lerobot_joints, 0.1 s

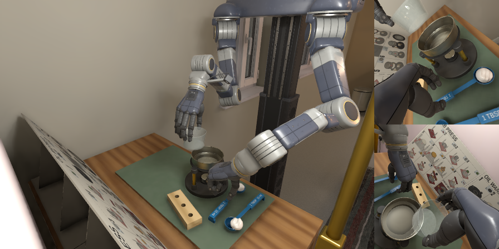R joints -49 29 30 98 -11 -85 -8, 500 2 1037, 2 0 -100, 92 39 1, 81, tips 15 0 125, 21 96 126, 4 96 125, -12 92 122, -28 94 108. L joints 34 45 -56 54 73 -76 -82, 538 166 896, 0 -1 -100, -11 99 -1, 29, tips 15 -25 125, 23 -69 125, 6 -69 125, -10 -40 66, -22 -39 59. Torso joints 716. Base. Camera 971 484 1364, -62 -67 -41, -73 68 -2
{"right_j1.pos": -49.1, "right_j2.pos": 28.8, "right_j3.pos": 30.0, "right_j4.pos": 98.4, "right_j5.pos": -10.9, "right_j6.pos": -85.1, "right_j7.pos": -8.3, "right_grip.pos": 85, "right_thumb_x.pos": 14.7, "right_thumb_y.pos": -0.1, "right_thumb_z.pos": 125.1, "right_index_x.pos": 21.1, "right_index_y.pos": 95.9, "right_index_z.pos": 125.7, "right_middle_x.pos": 3.9, "right_middle_y.pos": 96.2, "right_middle_z.pos": 125.5, "right_ring_x.pos": -12.3, "right_ring_y.pos": 91.6, "right_ring_z.pos": 121.7, "right_little_x.pos": -27.5, "right_little_y.pos": 93.5, "right_little_z.pos": 107.6, "left_j1.pos": 33.6, "left_j2.pos": 45.1, "left_j3.pos": -55.9, "left_j4.pos": 53.7, "left_j5.pos": 73.1, "left_j6.pos": -76.3, "left_j7.pos": -81.6, "left_grip.pos": 31, "left_thumb_x.pos": 14.7, "left_thumb_y.pos": -24.7, "left_thumb_z.pos": 124.7, "left_index_x.pos": 23.2, "left_index_y.pos": -68.7, "left_index_z.pos": 125.2, "left_middle_x.pos": 5.9, "left_middle_y.pos": -69.4, "left_middle_z.pos": 125.2, "left_ring_x.pos": -10.1, "left_ring_y.pos": -40.1, "left_ring_z.pos": 65.9, "left_little_x.pos": -21.8, "left_little_y.pos": -39.1, "left_little_z.pos": 59.2, "t1.pos": 716.5, "forward.pos": 0.0, "left.pos": 0.0, "turn_left.pos": 0.0}

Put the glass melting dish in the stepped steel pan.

{"right_j1.pos": -54.1, "right_j2.pos": 28.5, "right_j3.pos": 27.4, "right_j4.pos": 97.9, "right_j5.pos": -14.3, "right_j6.pos": -84.9, "right_j7.pos": -1.4, "right_grip.pos": 69, "right_thumb_x.pos": 14.8, "right_thumb_y.pos": 10.9, "right_thumb_z.pos": 126.2, "right_index_x.pos": 20.7, "right_index_y.pos": 87.4, "right_index_z.pos": 126.7, "right_middle_x.pos": 3.9, "right_middle_y.pos": 94.5, "right_middle_z.pos": 125.5, "right_ring_x.pos": -12.4, "right_ring_y.pos": 91.4, "right_ring_z.pos": 121.7, "right_little_x.pos": -27.7, "right_little_y.pos": 94.4, "right_little_z.pos": 107.7, "left_j1.pos": 33.6, "left_j2.pos": 45.1, "left_j3.pos": -55.9, "left_j4.pos": 53.7, "left_j5.pos": 73.1, "left_j6.pos": -76.3, "left_j7.pos": -81.6, "left_grip.pos": 30, "left_thumb_x.pos": 14.9, "left_thumb_y.pos": -25.1, "left_thumb_z.pos": 124.7, "left_index_x.pos": 23.2, "left_index_y.pos": -68.3, "left_index_z.pos": 125.2, "left_middle_x.pos": 5.9, "left_middle_y.pos": -69.0, "left_middle_z.pos": 125.2, "left_ring_x.pos": -10.2, "left_ring_y.pos": -40.4, "left_ring_z.pos": 65.7, "left_little_x.pos": -21.5, "left_little_y.pos": -39.2, "left_little_z.pos": 59.3, "t1.pos": 716.5, "forward.pos": 0.1, "left.pos": 0.0, "turn_left.pos": 0.0}
